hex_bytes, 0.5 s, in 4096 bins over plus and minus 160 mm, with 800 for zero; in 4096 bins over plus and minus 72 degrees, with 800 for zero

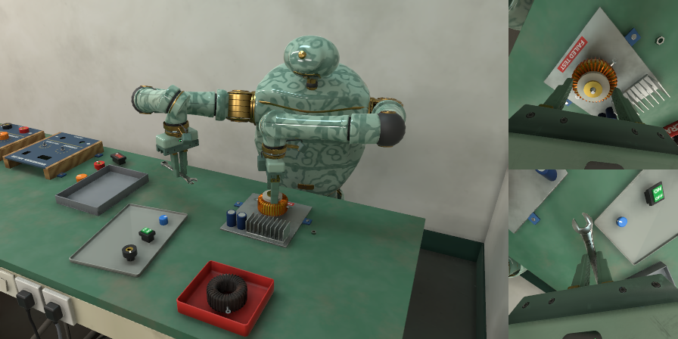R -213 563 1098, 0 100 0, -76 0 -65, 13. L 55 619 1077, -1 100 2, 9 2 -100, 73. Base. Camera 694, 0 45 89, 100 0 0

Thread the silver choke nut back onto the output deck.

800800800800800800FFE99D9AD6217F47F756584B800800800
